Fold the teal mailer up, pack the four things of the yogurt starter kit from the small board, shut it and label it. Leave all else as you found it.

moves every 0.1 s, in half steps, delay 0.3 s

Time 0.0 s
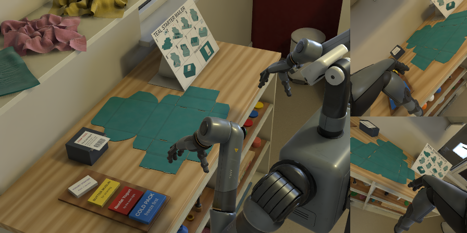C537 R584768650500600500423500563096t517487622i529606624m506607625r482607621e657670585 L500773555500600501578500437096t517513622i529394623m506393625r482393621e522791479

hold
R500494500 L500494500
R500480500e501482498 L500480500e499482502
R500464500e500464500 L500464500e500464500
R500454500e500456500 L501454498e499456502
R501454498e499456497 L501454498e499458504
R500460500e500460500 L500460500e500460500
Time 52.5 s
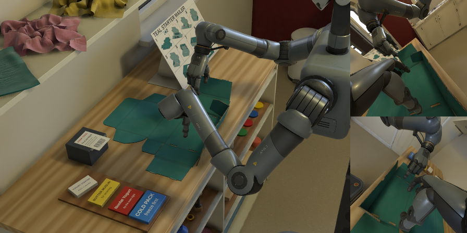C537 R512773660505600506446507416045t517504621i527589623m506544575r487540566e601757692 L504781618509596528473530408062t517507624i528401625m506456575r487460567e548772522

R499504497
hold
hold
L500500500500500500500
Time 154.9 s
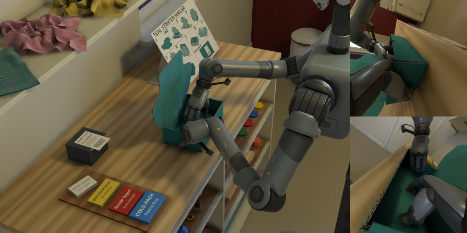C537 R511805658500600499445499416066t517505624i527588625m506588624r484589621e610767685 L491801620445579527461504408023t515473623i525434624m506434624r486434621e555772512

R554430541497516501500t500501500i500499500 L514440488499478479500t500507500i501494500m500493500r499491500
R572452557497520501500 L516452484498472472500t500514500i501487500m500486500r499487500e503508511
R584468567497524501500 L516464482498470468500t500515500i501486500m500485500r499486500e506510513
R589476569497526501500 L519474481498470466500r499490500
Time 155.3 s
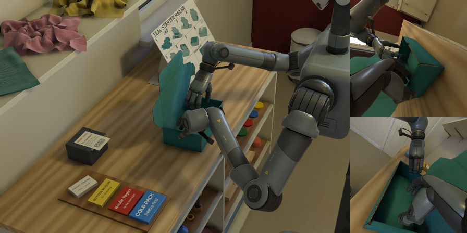C537 R517789662498600498440497420062t517508624i527586625m506587624r484587621e615765690 L493789618450584523469508405033t516478624i526428625m506428625r485428621e553770512

R590478567497524501500e598504502 L519476479498470468500
R588478566498524499500e592502496 L517480478498468468500
R584478565498524499500 L517484478498470468500
R578480563498524499500 L517486480497472470500
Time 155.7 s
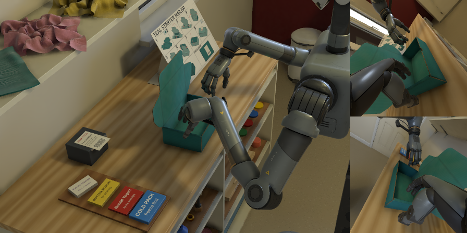C537 R536782677495600497426494433063t517507624i527586625m506587624r484587621e637766693 L498782614469594513494512401062t516492624i527414625m506414625r484414621e554772514

R577482561498522499500 L516484482498472472500
R571484554498520499500 L514486483498476474500
R561486547498518499500 L511488485499480477500
R537492529 L507494490498488487500
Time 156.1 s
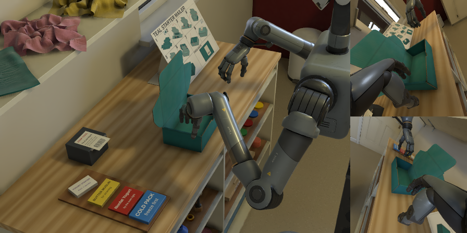C537 R554777691494600497415493447063t517507624i527586625m506587624r484587621e655765691 L503779609489599508518509402063t516493624i527414625m506413625r484413621e556773516

R511498510
hold
L497502501500500500500
hold
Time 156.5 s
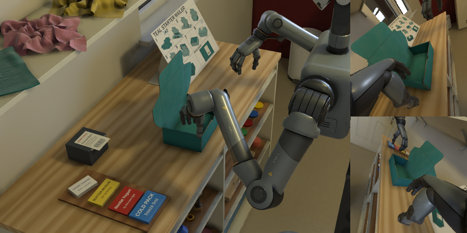C537 R562775698493600496411492454064t517507624i527586625m506587624r484587621e662764688 L505777607499600506529506404063t516493624i527414625m506413625r484413621e556774517

Lt500503500i500497501m500499500r500501500
Lt500508500i501490501m500494500r501516496
Lt500515499i501488500m500487500r503538479
Lt501516498i501485498m500483500r503541460
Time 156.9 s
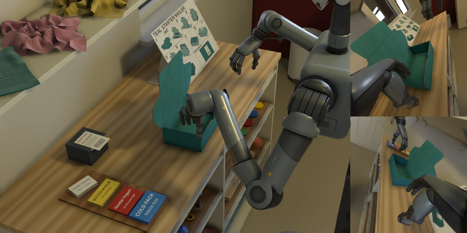C537 R562775698494600496411493454064t517507624i527586625m506587624r484587621e662764688 L505777607499600506529506404066t516494624i527411625m506413625r484414621e556774517

Lt501512498m500486500r502527457
Lr500509472
Lr500502488
Lr500500494
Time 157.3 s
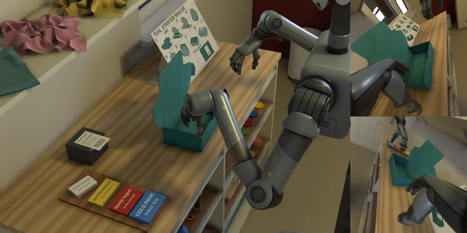C537 R562775698494600496411493454064t517507624i527586625m506587624r484587621e662764688 L505777607499600506529506404096t517512622i529394624m506394625r487460577e556774517

Lr500499496
hold
Lr500500499
hold
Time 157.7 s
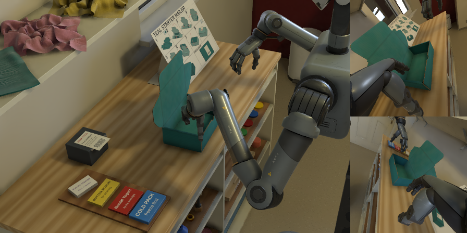C537 R562775698494600496411493454064t517507624i527586625m506587624r484587621e662764688 L505777607499600506529506404096t517513622i529394624m506393625r487460567e556774517

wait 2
L479504466500488500500t500491502i500502501m500503500
L458508430500476500500i500504502m500505500
L447512411499470497500
L443514404498466499500i500505500m500504499e533500471
L438514398498464499500i500504500m500504500e531500474
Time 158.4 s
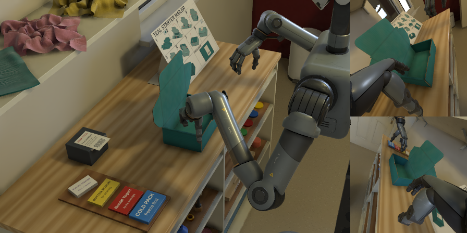C537 R562775698494600496411493454064t517507624i527586625m506587624r484587621e662764688 L500778600499600506537506407094t517507623i529396624m506396625r487460567e559773513

L435514395496462499500t500497500i500499500m500501500e526496477
L432514392496462501500t500489502i500503501m500505501r500500498
R500500500500502500500 L432514390496462501500t500501500i500502500m500502500r500500499
L432514390496462499500i500500499r500500501
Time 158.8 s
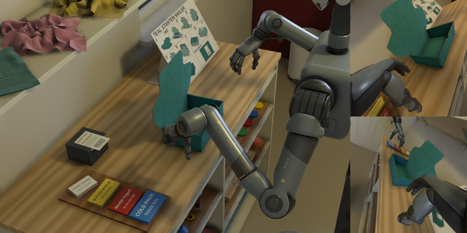C537 R562775698494600496411493454064t517507624i527586625m506587624r484587621e662764688 L487781577499600505561504421087t517503624i528401625m506400625r487460567e565773507

L434516393498462499500i501494498r500500501
L438522400497464501500
L446534413496468501500
L465558445497480501500
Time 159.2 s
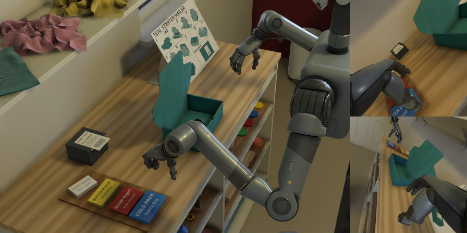C537 R562775698494600496411493455064t517507624i527586625m506587624r484587621e662764688 L470785550499600503583502444084t517504624i528404627m506402625r487460567e567771504

L485574476497490501500
L498552493
L502518501
L501502503
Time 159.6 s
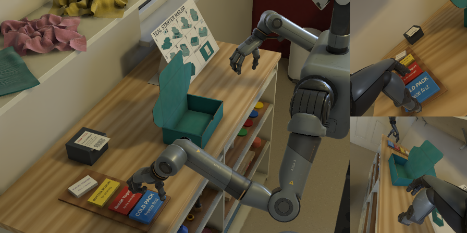C537 R562775698494600496411493455064t517507624i527586625m506587624r484587621e662764688 L464798539499600501590501456085t517504624i528404626m506402625r487460567e568772504

hold
hold
hold
hold
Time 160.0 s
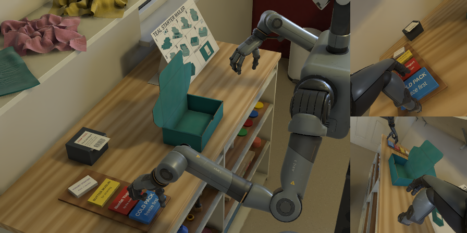C537 R562775698494600496411493455064t517507624i527586625m506587624r484587621e662764688 L464798539499600501590502456085t517504624i528404626m506402625r487460567e569772504

L500498500
hold
L500498500
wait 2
L497506501
L495516503500498500500
L496524505502496501500
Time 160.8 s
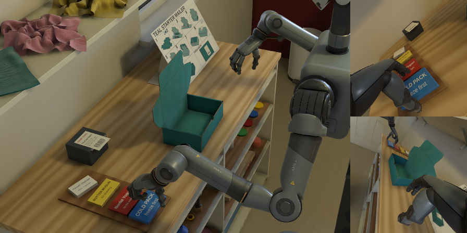C537 R562775698494600496411493455064t517507624i527586625m506587624r484587621e662764688 L464798539499600501590502456085t517504624i528404626m506402625r487460567e569772504

L499528504
L500526500
L501520498
L501518498i500496498
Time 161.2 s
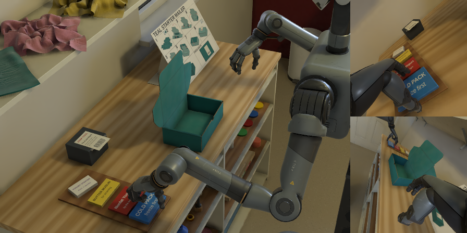C537 R562775698494600496411493455064t517507624i527586625m506587624r484587621e662764688 L463804540499600502591502458085t517504624i528404626m506402625r487460567e570773506

Li501495497m500499500
L501514498i501494497
R496502499 Li501495496m500499501
L500512500497500495500i500500499
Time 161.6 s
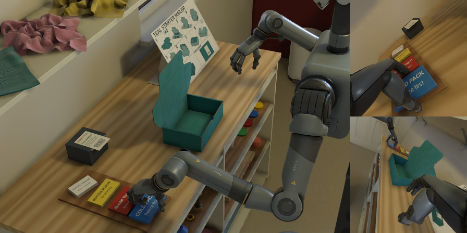C537 R563775698493600496411492455064t517507624i527586625m506587624r484587621e662764688 L463804540497600502591504458086t517504624i528402626m506402624r487460567e571774506

Li500503501
hold
L501510496i500502501m500499502
L504508495
